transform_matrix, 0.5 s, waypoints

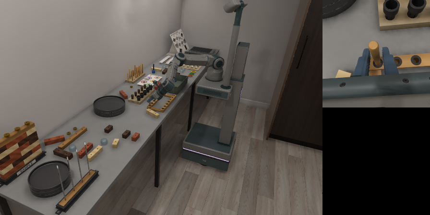R 443 601 71, 71 0 -70, 0 -100 0, 22. Base. Camera -290 2146 980, 33 -80 -50, -92 -39 3
matrix: 0.702 -0.003 0.712 0.443 -0.001 -1.000 -0.003 0.601 0.712 0.001 -0.702 0.071; gripper: 0.022
base: 0.000 0.000 0.000

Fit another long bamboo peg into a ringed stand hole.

matrix: 0.703 -0.003 0.711 0.429 -0.003 -1.000 -0.002 0.586 0.711 -0.001 -0.703 0.151
